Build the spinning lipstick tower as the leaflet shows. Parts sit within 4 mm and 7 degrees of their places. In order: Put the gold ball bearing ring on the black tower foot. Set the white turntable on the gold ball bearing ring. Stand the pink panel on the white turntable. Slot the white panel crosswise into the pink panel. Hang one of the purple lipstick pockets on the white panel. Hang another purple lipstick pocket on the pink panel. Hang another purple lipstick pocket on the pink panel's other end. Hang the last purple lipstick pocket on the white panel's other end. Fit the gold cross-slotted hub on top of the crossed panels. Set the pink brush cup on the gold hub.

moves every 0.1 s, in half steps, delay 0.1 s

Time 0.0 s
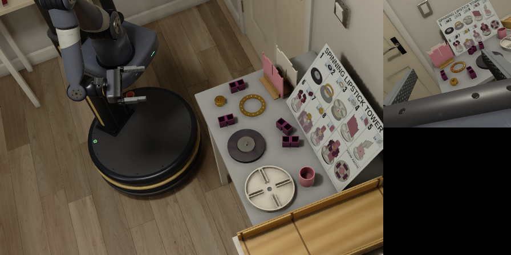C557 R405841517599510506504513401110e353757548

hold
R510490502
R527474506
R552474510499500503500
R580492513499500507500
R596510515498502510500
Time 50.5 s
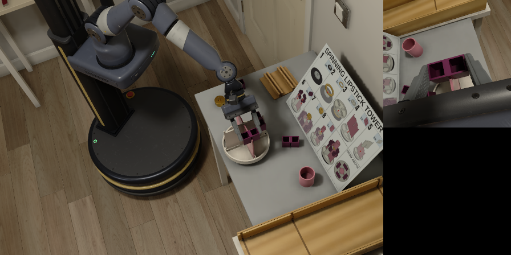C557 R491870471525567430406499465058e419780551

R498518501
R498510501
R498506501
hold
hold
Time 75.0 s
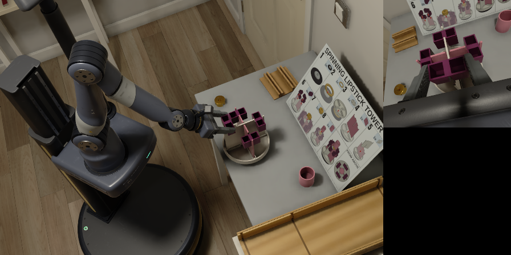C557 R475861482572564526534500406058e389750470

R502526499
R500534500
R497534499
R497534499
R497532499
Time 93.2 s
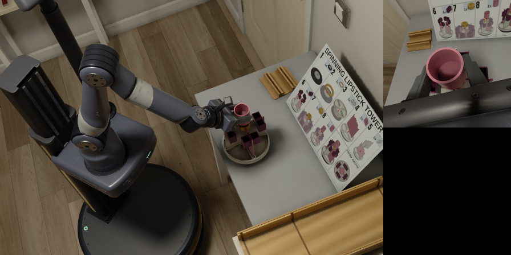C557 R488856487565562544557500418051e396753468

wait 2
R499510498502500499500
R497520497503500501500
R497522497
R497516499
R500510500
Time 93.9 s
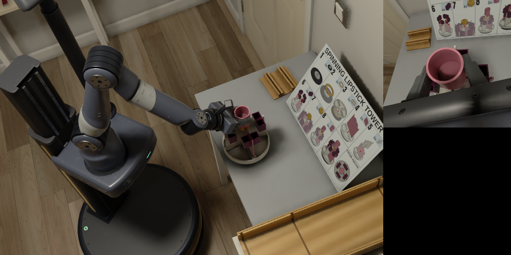C557 R488859487564562545557501418051e399754467

R497506499
R497502499
hold
hold
R500500500500500500527
hold
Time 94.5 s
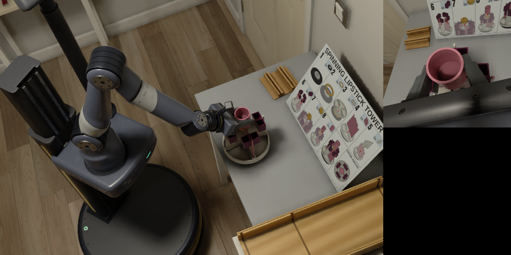C557 R488861487564562545557501418051e400755467

hold
R497498499
hold
hold
R490492493
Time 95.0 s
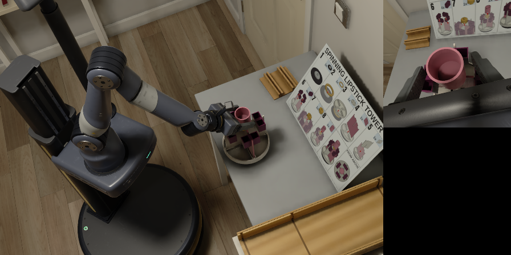C557 R488861487564562545557501418078e401755467

R478480485
R462468473
R446462462
R436462454
R431468452
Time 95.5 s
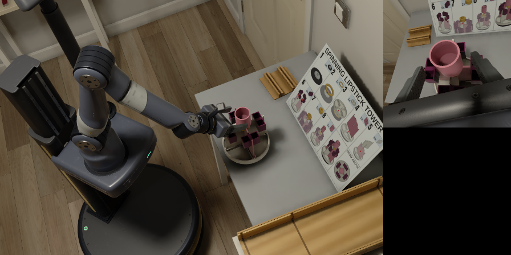C557 R482856483564562545557501418078e391751466

R438476457
R450480465
R465486476
R484492488
R494498496
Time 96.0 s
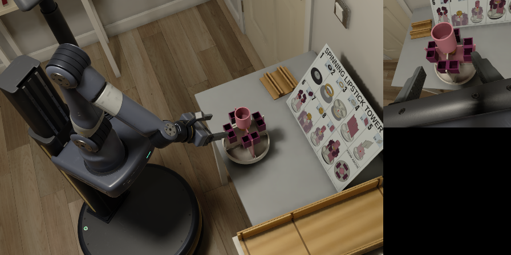C557 R466848472565562545557501418078e376748466

hold
hold
hold
hold
hold
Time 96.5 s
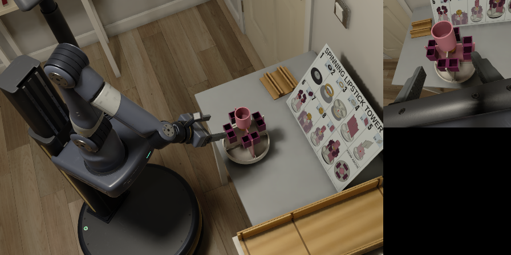C557 R466848471564562545557501418078e376748466

hold
hold
hold
hold
hold
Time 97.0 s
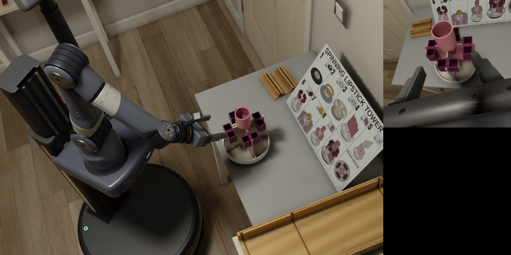C557 R466848471564562545557501418078e376748466

done
